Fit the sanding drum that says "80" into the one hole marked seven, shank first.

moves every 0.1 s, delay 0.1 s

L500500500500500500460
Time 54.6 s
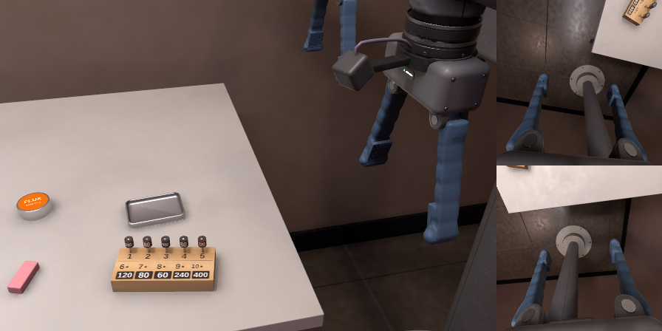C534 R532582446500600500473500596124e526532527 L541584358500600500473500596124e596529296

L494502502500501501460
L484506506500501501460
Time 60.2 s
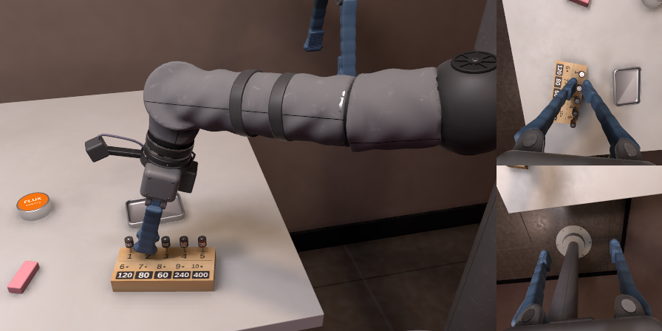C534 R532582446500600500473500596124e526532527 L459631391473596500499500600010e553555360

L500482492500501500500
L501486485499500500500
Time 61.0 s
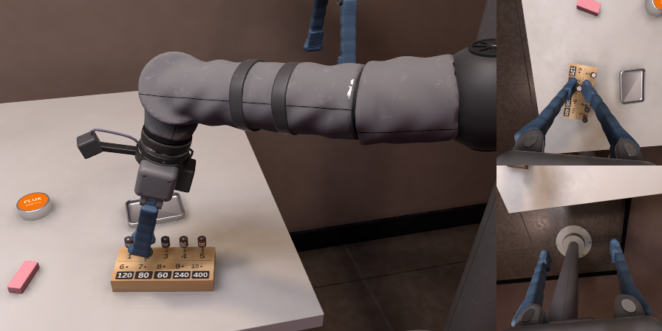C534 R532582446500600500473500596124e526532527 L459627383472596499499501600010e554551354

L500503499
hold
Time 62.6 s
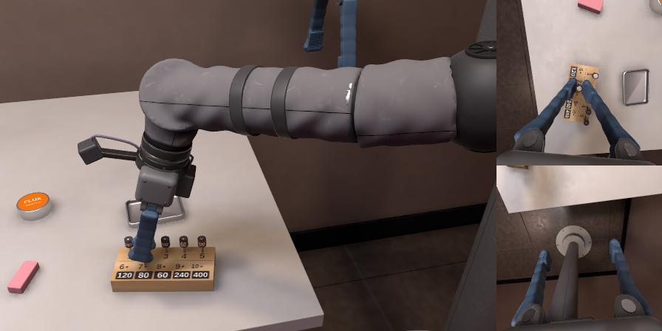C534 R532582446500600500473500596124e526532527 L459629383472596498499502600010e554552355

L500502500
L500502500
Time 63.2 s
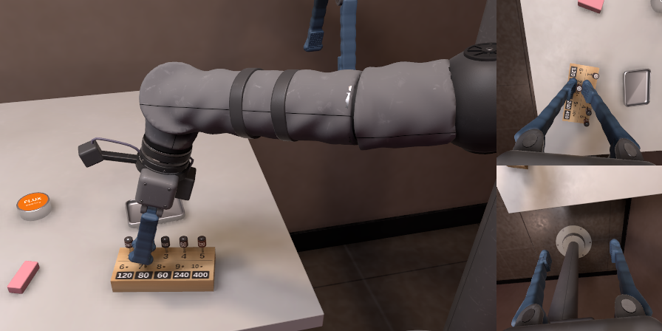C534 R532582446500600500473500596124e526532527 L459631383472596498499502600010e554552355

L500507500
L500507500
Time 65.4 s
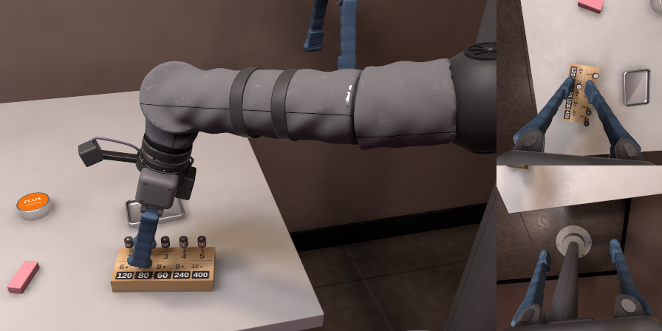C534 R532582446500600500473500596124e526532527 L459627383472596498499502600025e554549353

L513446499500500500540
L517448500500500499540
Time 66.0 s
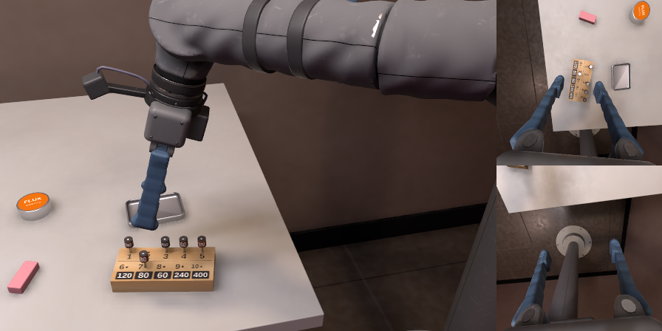C534 R532582446500600500473500596124e526532527 L465605383472596497499502600072e556535343

L503496500500500499540
L501499500500500500519
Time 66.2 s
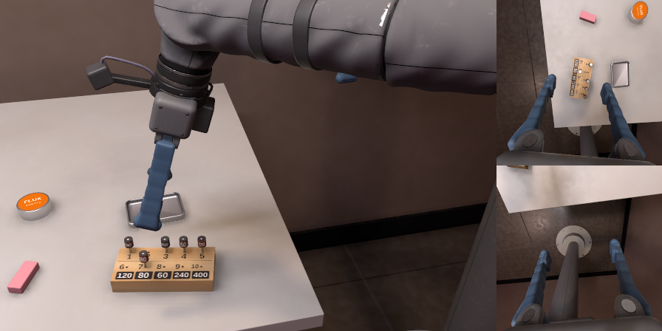C534 R532582446500600500473500596124e526532527 L466603383472596497499502600121e556535342

hold
L500500500
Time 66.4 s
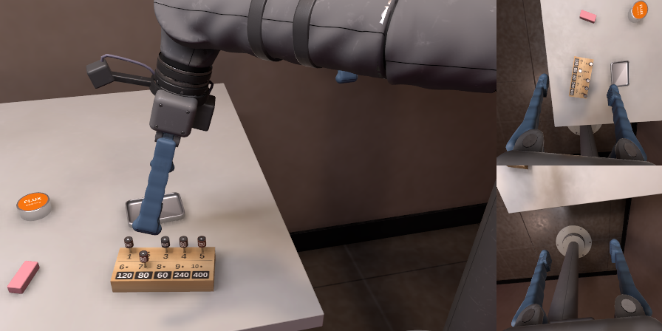C534 R532582446500600500473500596124e526532527 L467603383472596497499502600124e557535342

hold
hold
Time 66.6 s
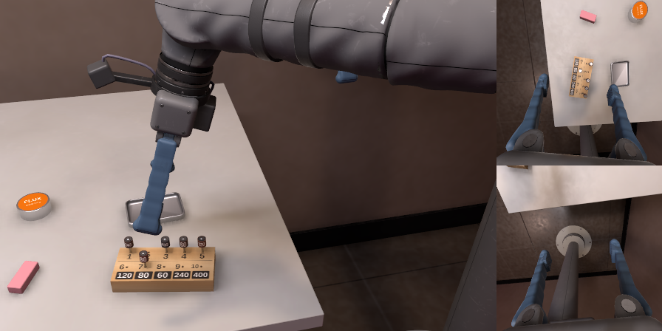C534 R532582446500600500473500596124e526532527 L467603383472596497499502600124e557535342

hold
hold
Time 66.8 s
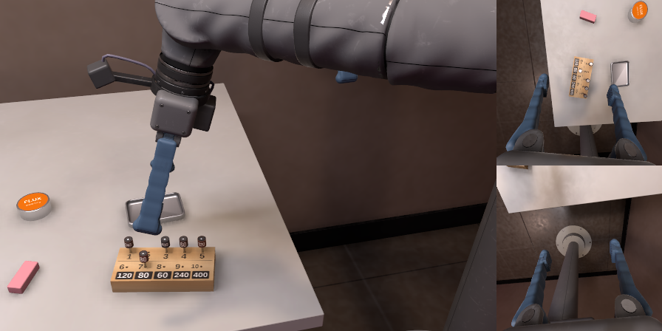C534 R532582446500600500473500596124e526532527 L467603383472596497499502600124e557535342

hold
hold
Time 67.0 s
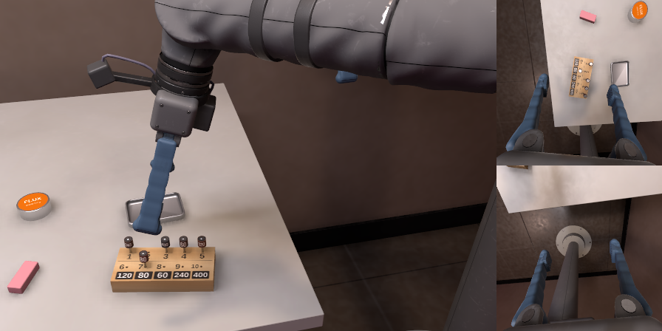C534 R532582446500600500473500596124e526532527 L467603383472596497499502600124e557535342

hold
hold
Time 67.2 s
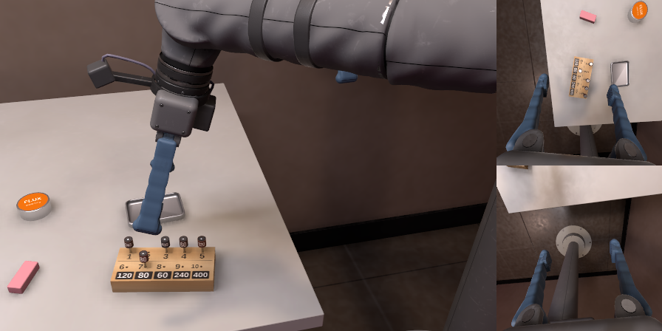C534 R532582446500600500473500596124e526532527 L467603383472596497499502600124e557535342

done
